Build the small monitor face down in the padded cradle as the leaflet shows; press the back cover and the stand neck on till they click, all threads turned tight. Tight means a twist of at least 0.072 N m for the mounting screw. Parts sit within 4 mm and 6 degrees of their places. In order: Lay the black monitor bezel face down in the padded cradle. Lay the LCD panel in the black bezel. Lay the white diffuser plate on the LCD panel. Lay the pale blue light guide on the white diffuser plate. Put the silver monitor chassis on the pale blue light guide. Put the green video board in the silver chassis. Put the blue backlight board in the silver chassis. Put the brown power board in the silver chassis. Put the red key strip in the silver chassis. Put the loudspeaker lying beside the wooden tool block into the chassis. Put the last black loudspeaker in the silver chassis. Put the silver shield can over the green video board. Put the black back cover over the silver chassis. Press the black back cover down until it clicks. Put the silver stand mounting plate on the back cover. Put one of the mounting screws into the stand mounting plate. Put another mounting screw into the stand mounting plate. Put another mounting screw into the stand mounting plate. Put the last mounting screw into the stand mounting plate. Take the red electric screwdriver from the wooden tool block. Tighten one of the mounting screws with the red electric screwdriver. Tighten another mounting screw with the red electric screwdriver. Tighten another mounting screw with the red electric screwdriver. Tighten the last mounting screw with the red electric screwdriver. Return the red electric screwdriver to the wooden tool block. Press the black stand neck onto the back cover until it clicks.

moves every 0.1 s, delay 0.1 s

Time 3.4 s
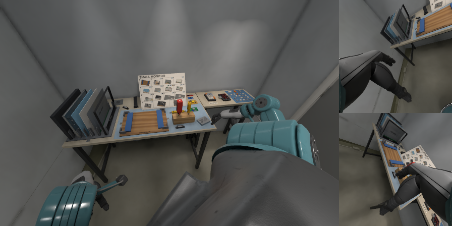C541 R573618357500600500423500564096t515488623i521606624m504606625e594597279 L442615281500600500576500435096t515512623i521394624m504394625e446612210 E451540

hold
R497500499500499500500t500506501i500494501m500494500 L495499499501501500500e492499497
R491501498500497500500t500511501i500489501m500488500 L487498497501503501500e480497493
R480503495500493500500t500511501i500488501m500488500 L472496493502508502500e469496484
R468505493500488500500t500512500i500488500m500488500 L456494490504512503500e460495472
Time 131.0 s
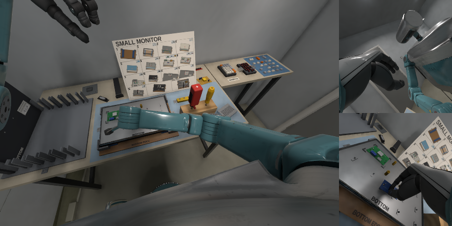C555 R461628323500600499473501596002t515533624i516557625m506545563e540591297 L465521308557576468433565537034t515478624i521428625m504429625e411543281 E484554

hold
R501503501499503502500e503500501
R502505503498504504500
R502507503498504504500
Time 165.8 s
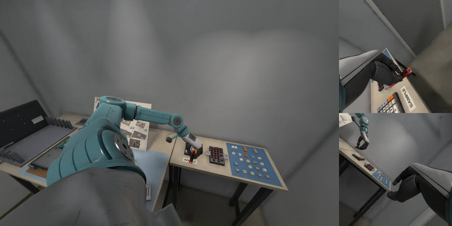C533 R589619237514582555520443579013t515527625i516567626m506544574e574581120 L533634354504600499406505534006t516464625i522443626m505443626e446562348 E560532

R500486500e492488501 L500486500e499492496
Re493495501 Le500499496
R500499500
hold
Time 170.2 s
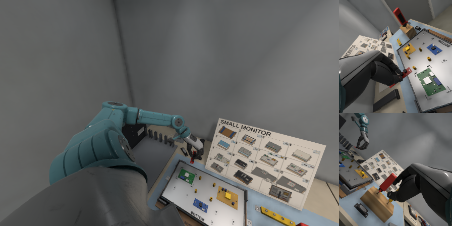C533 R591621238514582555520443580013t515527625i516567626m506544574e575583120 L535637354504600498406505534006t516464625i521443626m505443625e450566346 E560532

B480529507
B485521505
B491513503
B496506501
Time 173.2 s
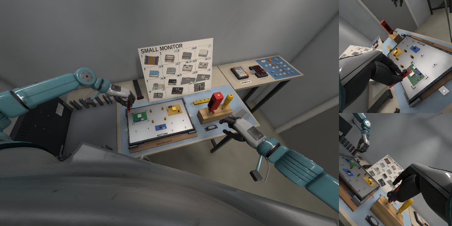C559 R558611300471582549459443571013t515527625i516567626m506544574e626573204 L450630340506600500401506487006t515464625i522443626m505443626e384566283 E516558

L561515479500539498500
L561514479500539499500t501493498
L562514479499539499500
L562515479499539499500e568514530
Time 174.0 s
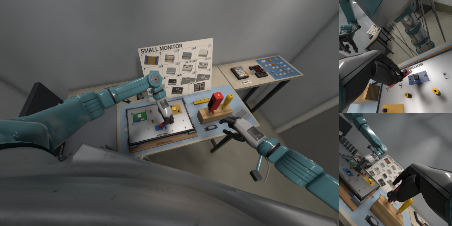C559 R558611300472582549459443571013t515527625i516567626m506544574e626573204 L501643322506599491448511585006t516464625i522443626m505443626e436585306 E516558

L530514489500518500500
L511513496500507500500
L501508500
L500503500501500500500
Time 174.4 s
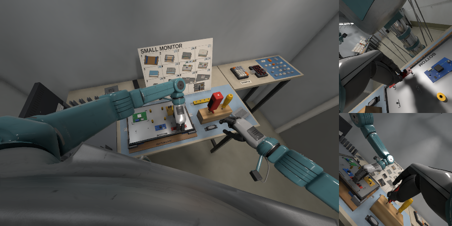C559 R558611300471582549459443571013t515527625i516567626m506544574e626573204 L514649318503599488475513596006t516464625i522443626m505443626e459583307 E516558

hold
hold
hold
hold
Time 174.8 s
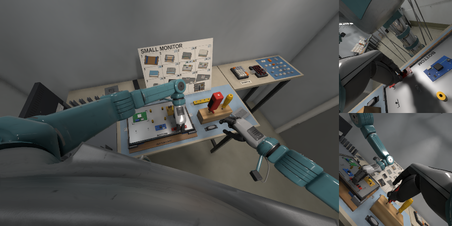C559 R558611300471582549459443571013t515527625i516567626m506544574e626573204 L515650318503599489475512596006t516464625i522443626m505443626e459583306 E516558

L501500501
hold
L501500501
hold
hold
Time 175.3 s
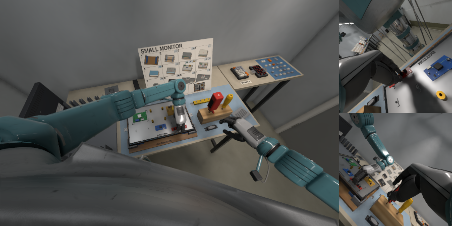C559 R558611300471582549459443571013t515527625i516567626m506544574e626573204 L515650318503599488475512596006t516464625i522443626m505443626e460583306 E516558

hold
L501503499501500501500
L501505499502501503500
L501506499
L500506500501500502500
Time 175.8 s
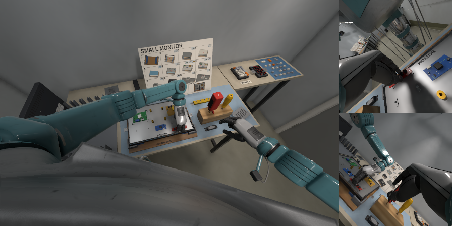C559 R558611300471582549459443571013t515527625i516567626m506544574e626573204 L515651318501599490475510596006t516464625i522443626m505443626e461583306 E516558

L500506500
L500504500
L500502500
hold
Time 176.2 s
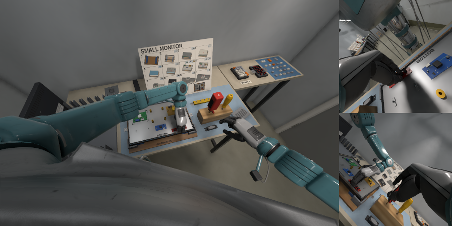C559 R558611300471582549459443571013t515527625i516567626m506544574e626573204 L515653318499600491475509596006t516464625i522443626m505443625e463583306 E516558

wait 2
Rt500496501i499506501m500500504
Rt500484502i500518502m499505522
Rt500471501i502530501m497528544
Rt500467498i505530498m496552545
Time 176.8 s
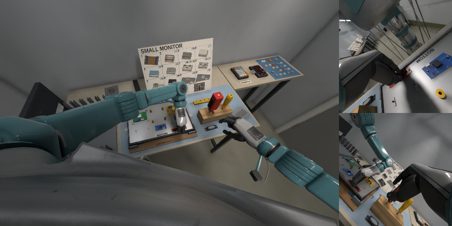C559 R558611300471582549459443571021t515522626i515574627m506544581e626573204 L515653318499600491475509596006t516464625i522443626m505443625e463583305 E516558

Rt500475496i506521496m498552528
Rm501534509
Rm502519500
hold
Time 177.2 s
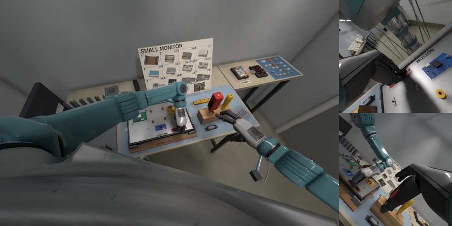C559 R558611300471582549459443571094t515490624i521601626m503597626e626573204 L515653318499600491475509596006t516464625i522443626m505443625e463583305 E516558

hold
Rm500502500
hold
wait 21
R501508504500501500500t500511502i500498500m500495500 Lt501497499i500503499m500501499
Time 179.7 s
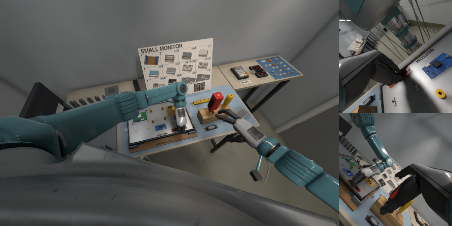C559 R558611300471582549459443571096t515488623i521601626m504607625e626573204 L515653318499600491475509596006t516464625i522443626m505443625e463583306 E516558

R503518509499503500500i500498500 L500499500t501500500i500501500m500501500
R506533518499506499500m500495500 Lt500501500i500499500m500499500
R508546525498508499500t500505500m500495500 L500499500t500501500i500498500m500498500
R510555529498510499500t500504500i500504498m500495500 L500499500t500502500i500497500m500497500
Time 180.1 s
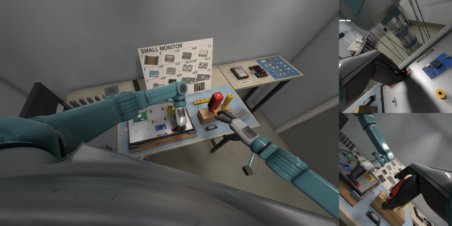C559 R560621306475583550463444574085t515498625i521595627m504602625e623579205 L515653318499600491475509596008t516465625i522442626m505442626e463583306 E516558

R510557530498510499500t500504500i500505498m500495500 L500497500t500503500i500497500m500496500
R510556529498510499500t500504500i500509498m500495500 L500488500t499504500i500495500m500496500
R508551527499509499500t500504500m500495500 L499477500500498500500
R504536519t500504500m500495500 L493465500500488500500t499501499i499498499
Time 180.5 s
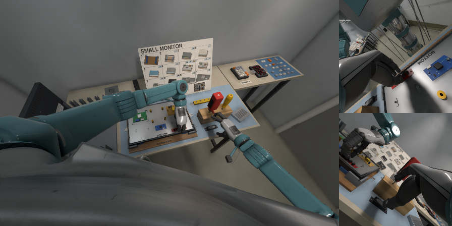C559 R564645318482584551474446580078t515503625i521598627m504595625e609595211 L515649318499600491475509596016t516469625i522438626m505438625e461583306 E516558

R501520511499502499500t500504500m500495500 L486457500501477500500e443501507
R500508505t500504500m500495500 L480451500502468500500
Rt500504500m500495500 L478449499502463500500
Rt500503500m500495500 L476448499501460500500
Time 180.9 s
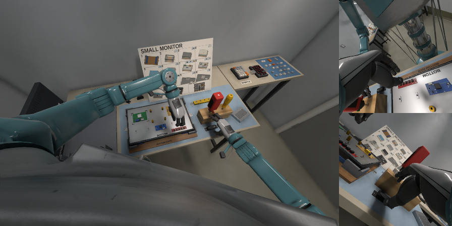C559 R565653323485585551475447581073t515507625i521602626m505589625e602601215 L509631318502600494443506582017t515469624i521437625m505437625e440583308 E516558

Rt500503500m500495500 L476448500501459501500
Rt500503500m500495500 L477448500501459501500
Rt500503500m500495500 L478448500501459501500
Rt500503500m500495500 L477449500500460502500
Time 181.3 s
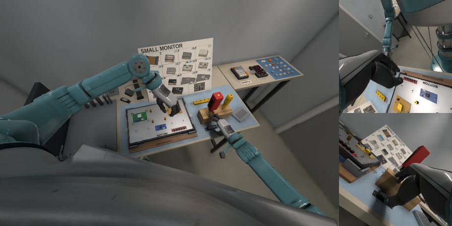C559 R565653323485585550476447581066t515511625i521602625m505583625e602601215 L499609318502600499407503536017t515469624i521437625m505437625e416578304 E516558

Rt500503500m500495500 L478451500500462502500
Rt500503500m500495500 L484462500500470501500
Rm500495500 L490474500500480501500
Rt500502500m499495500 L495488500499490500500
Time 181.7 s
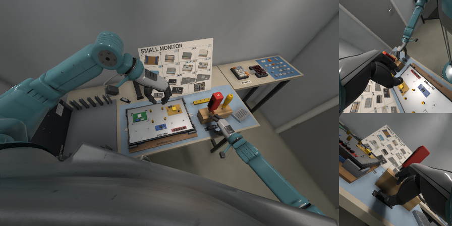C559 R565653323485585550476447581060t515514625i521602625m505577625e602601216 L491591318501600501401501489017t515469624i521437625m505437625e403569302 E516558

Rt500503500m499495500 L498496501
Rm500495500
Rt500503500m500495500
Rt500503500m500495500
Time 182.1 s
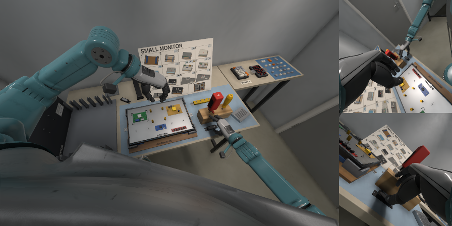C559 R565653322485585550476447581054t515517625i521602625m504571625e602601215 L490589318501600500401501483017t515469624i521437625m505437625e401568302 E516558

Rm500495500
R501500500t500503500m500495500
Rt500503500m500495500
Rt500503500m500495500
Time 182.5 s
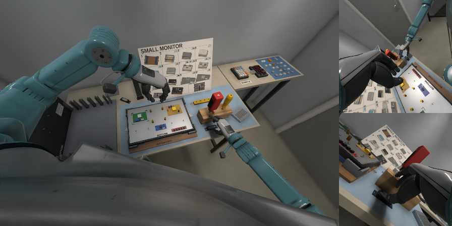C559 R565653322485585550476447581048t515520625i521602625m504565625e602601215 L491589318501600500401501483017t515469624i521437625m505437625e401568302 E516558

Rt500503500m500495500
Rt500503500m500495500
Rt500503500m500495500
Rt500503500m500495500
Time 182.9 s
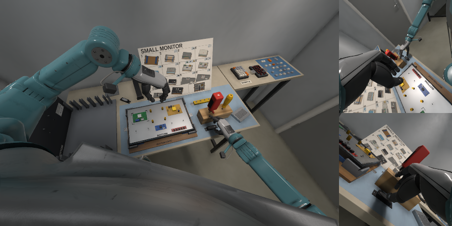C559 R565653322485585550476447581042t515523625i521602625m504559625e602600215 L491589318501600500401501483017t515469624i521437625m505437625e401568302 E516558

Rt500504500m500495500
Rt500504500m500495500
Rt500504500m500496500
Rt500504500m500497500
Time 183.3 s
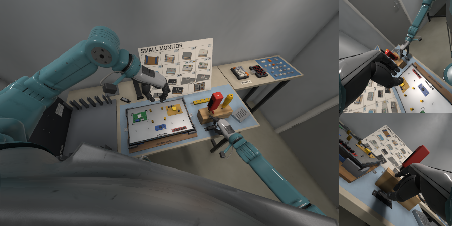C559 R565653323485585550476447581035t515527625i521602625m504553626e602601215 L491589318501600500401501483017t515469624i521437625m505437625e401568302 E516558

Rt500504500
Rt500504500
Rt500504500
Rt500504500
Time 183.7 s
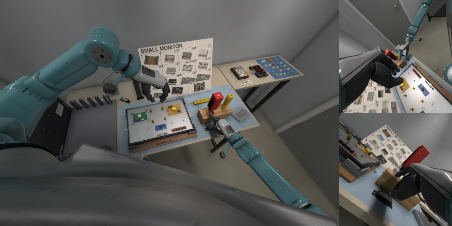C559 R565653322485585550476447581029t516532625i521602625m504551625e602601215 L491589318501600500401501483017t515469624i521437625m505437625e401568302 E516558

Rt500504500
Rt500504500
Rt499504500
Rt499504500
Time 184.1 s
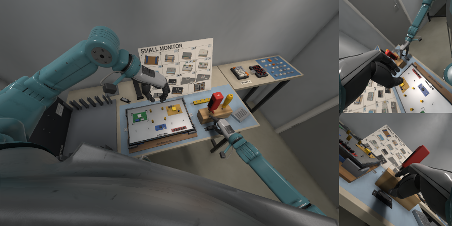C559 R565653322485585550476447581025t516536625i521602625m504550625e602601215 L491589318501600500401501483017t515469624i521437625m505437625e401568302 E516558

Rt500504500
Rt500505500
Rt500502499i501500500
Rt500505498i500497501m500498499
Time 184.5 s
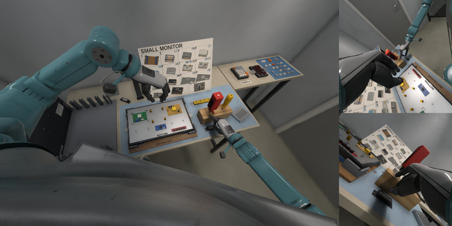C559 R565653322485585550476447581020t515541625i521602625m504550625e602601215 L491589318501600500401501483017t515469624i521437625m505437625e401568302 E516558

Rt500502500i500498500m500500499
R500502501i500499500m500500499
R500505503i500500499m500501500
R500510506501500500500t500501499i500505499m500499500
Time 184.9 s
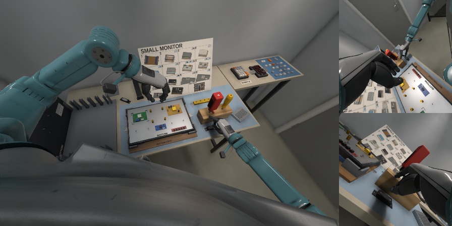C559 R565653323485585551476447581016t515543625i521597627m504551625e602601216 L491589318501600500401501483017t515469624i521437625m505437625e401568302 E516558

R501516508t500505497i500502499m500498499
R501519508499499499500
R501518505
R501517500
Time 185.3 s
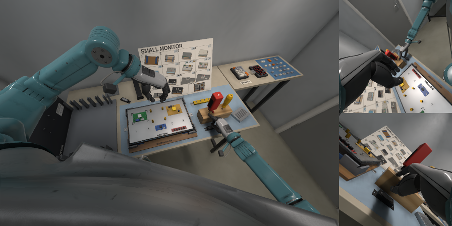C559 R565656327483583554475444579017t516546623i521606624m504550625e600602219 L491589318501600500401501483017t515469624i521437625m505437625e402568303 E516558

R502516497
R502514495t500502500
R503513492
R504512489
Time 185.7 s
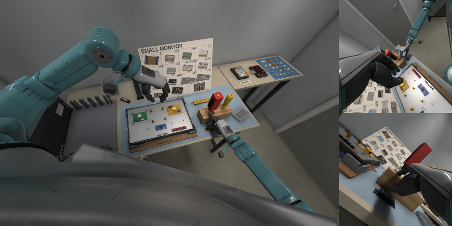C559 R565657325483582555475443578019t516546623i521610622m504550625e599603218 L491589318501600500401501483017t515469624i521437625m505437625e402568302 E516558

R505512486
R505511485
R504511487
R503509490t500500499i500486505m501500500
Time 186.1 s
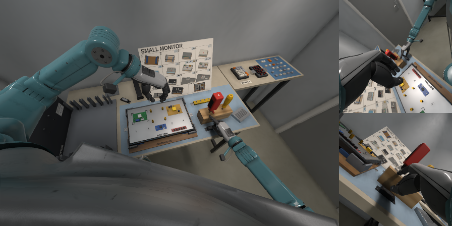C559 R566657321483583554475444579020t516547623i521612621m504550625e599602215 L491589318501600500401501483017t515469624i521437625m505437625e402568302 E516558

R503505492495500498500t499492501i500477507m500507501
R502502494491500497500t499481502i500466506m500517502
R501501494484500495500t499477501i500464504m500519500
R501502493477500493500i500463502
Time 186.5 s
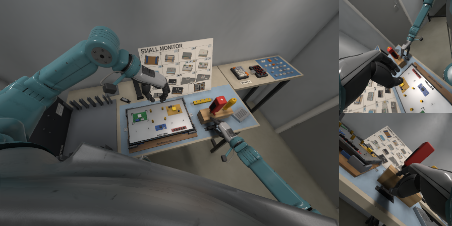C559 R566655320484585550474448581032t515536624i521605624m504561626e602601214 L491589318501600500401501483017t515469624i521437625m505437625e402568302 E516558

R502505491473501492500t500491500i501462499m500507499
R502509489472501491500i501458496
R502512488472500491500i500453493
R503515487473499491500i500451492m500502501
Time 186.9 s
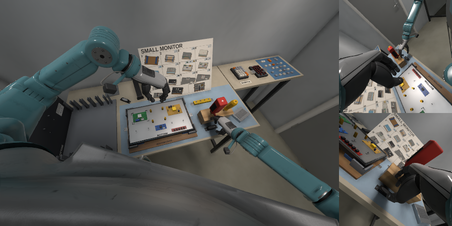C559 R566650319492596525472474592045t515523624i521596625m504570625e614590225 L491589318501600500401501483017t515469624i521437625m505437625e402568302 E516558

R504519487477499492500i499452491m500503501
R500500500488499496500i500498501m500501500
Ri500517507
R499499499i501521508
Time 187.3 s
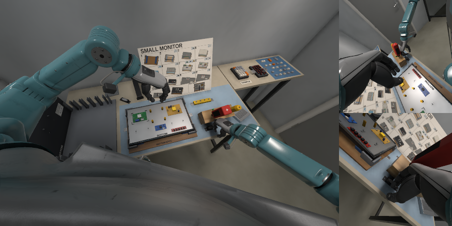C559 R567654314500600501470499595025t515523625i521553620m504572625e616586233 L490589318501600500401501483017t515469624i521437625m505437625e401568302 E516558

hold
Ri500505501
hold
hold
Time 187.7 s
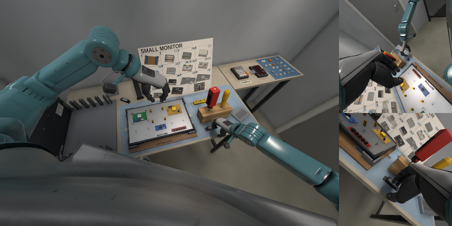C559 R567654314500600500470500595033t515523625i521570626m504572625e616585234 L491589318501600500401501483017t515469624i521437625m505437625e401568302 E516558

hold
hold
hold
hold
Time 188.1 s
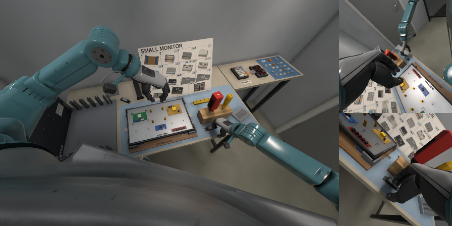C559 R567654314500600500470500595033t515523625i521571625m504572625e616585234 L491589318501600500401501483017t515469624i521437625m505437625e401568302 E516558

hold
hold
hold
hold
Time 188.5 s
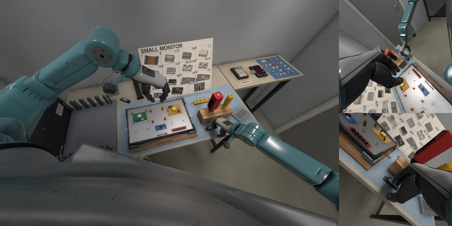C559 R567654314500600500470500595033t515523625i521571625m504572625e616585234 L491589318501600500401501483017t515469624i521437625m505437625e401568302 E516558

hold
hold
R500499502506500502500t500504500i500497500m500497500
R500497504514501504500t500506500i500495500m500495500
R499494507523501507500t500506500i500495500
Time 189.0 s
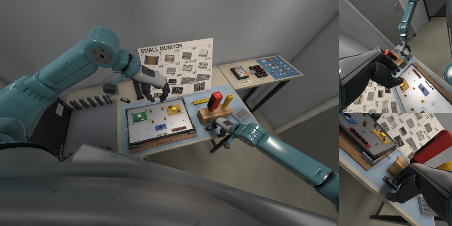C559 R567654314499600503470497595032t515523625i521570625m504571625e616586233 L491589318501600500401501483017t515469624i521437625m505437625e401568302 E516558

R499493510529501509500t500505500i500494500m500495500
R499495510529500508500t500505500i500494500m500495500
R499499509525500507500t500504500i500494500m500495500
R499505507515501504500t500505500i500494500m500495500
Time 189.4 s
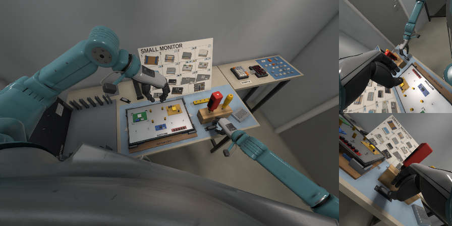C559 R566651319488592538473460588019t515530625i521563626m504565625e611594220 L491589318501600500401501483017t515469624i521437625m505437625e401568302 E516558

R500509505506501502500t500505500i500494500m500495500
R500506503t500505500i500494500m500495500
Rt500505500i500494500m500495500
Rt500505500i500494500m500495500
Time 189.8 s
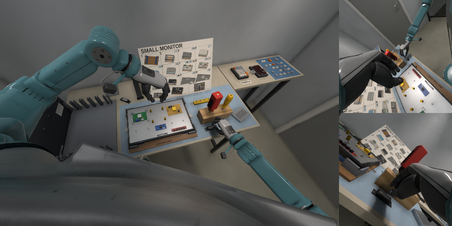C559 R566653322485585551476447581007t516536625i521556626m504559625e603600215 L491589318501600500401501483017t515469624i521437625m505437625e401568302 E516558

Rt499505500m500495500
R500501501t499505500m500495500
R499504504t500505498i500496498m500498499
R498508507t501513495i499491496m500497498
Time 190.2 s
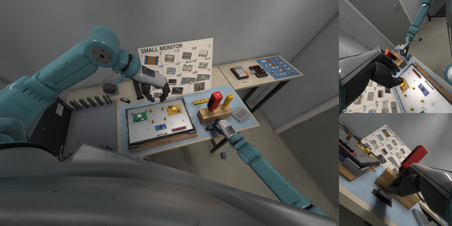C559 R566653322485585551476447581000t515540625i521552626m504553626e603600215 L491589318501600500401501483017t515469624i521437625m505437625e401568302 E516558

R498512509500499499500t501513495m500497498
R498514510t501505499i499496499m500499500
R499513506t501503499i500497499m500500501
R500509502t501502499
